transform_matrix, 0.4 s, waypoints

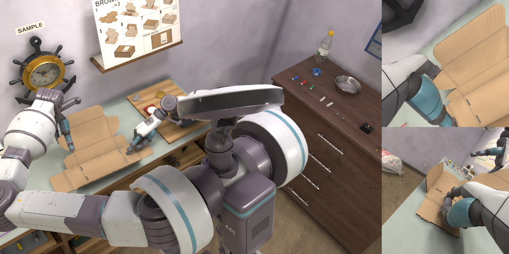R 617 -116 -9, 0 28 -96, 7 96 28, 0, tips 45 95 117, 40 135 150, 7 50 80. L 709 192 137, -51 4 -86, -85 8 51, 119, tips 21 14 152, 30 -128 154, 6 -130 155. Base. Camera -292 508 1367, 47 -49 -74, -63 -77 11
right matrix: -0.997 0.074 0.002 0.617 0.072 0.958 0.279 -0.116 0.019 0.278 -0.960 -0.009; gripper: 0.000; thumb: 0.045 0.095 0.117; index: 0.040 0.135 0.150; middle: 0.007 0.050 0.080
left matrix: -0.090 -0.854 -0.512 0.709 -0.996 0.080 0.043 0.192 0.004 0.513 -0.858 0.137; gripper: 0.119; thumb: 0.021 0.014 0.152; index: 0.030 -0.128 0.154; middle: 0.006 -0.130 0.155
base: 0.000 0.000 0.000

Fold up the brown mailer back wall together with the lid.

right matrix: -0.998 0.065 0.003 0.615 0.064 0.977 0.203 -0.120 0.010 0.203 -0.979 -0.026; thumb: 0.045 0.096 0.117; index: 0.037 0.110 0.156; middle: 0.007 0.050 0.081
left matrix: -0.090 -0.853 -0.513 0.652 -0.996 0.076 0.047 0.197 -0.001 0.516 -0.857 0.150; gripper: 0.118; index: 0.030 -0.130 0.154
